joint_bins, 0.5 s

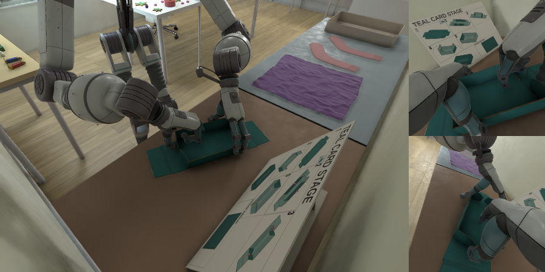R joints 47 25 -23 96 62 -84 -43, 680 -127 43, -4 2 -100, 31 95 1, 45, tips 22 13 151, 22 103 153, 8 54 93. L joints 50 27 -46 104 23 -65 47, 712 6 30, 2 -25 -97, -99 13 -5, 119, tips 21 37 138, 30 -151 139, 6 -151 140. Torso joints 496. Base. Camera 1136 -378 596, -57 41 -71, 57 82 2

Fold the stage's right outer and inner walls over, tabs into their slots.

118 134 141 151 106 135 175 57 130 137 117 130 121 118 128 128 128 122 132 130 140 121 127 133 255 128 121 132 128 132 130 128 131 129 128 128 128 128
